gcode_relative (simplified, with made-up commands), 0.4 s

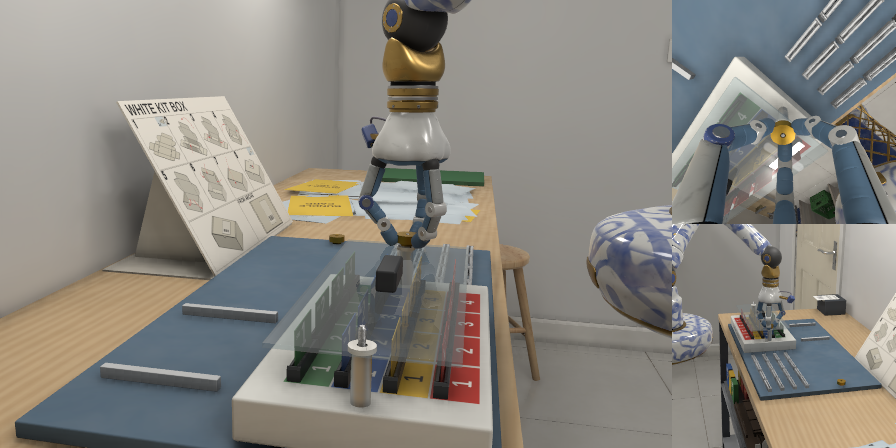R 441 46 117, -2 1 -100, -98 -22 1, 20, tips 0 -20 145, 15 9 145, -14 9 145. Base. Camera 360 818 298, 21 -95 -21, -97 -22 2

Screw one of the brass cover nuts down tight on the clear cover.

G91 G1 X0.0 Y0.3 Z2.0 A0.1 B-0.4 C18.3 S23.1
M100 (thumb) 0.0 -11.9 4.7
M100 (index) 16.1 8.2 8.1
M100 (middle) -13.4 11.8 8.1
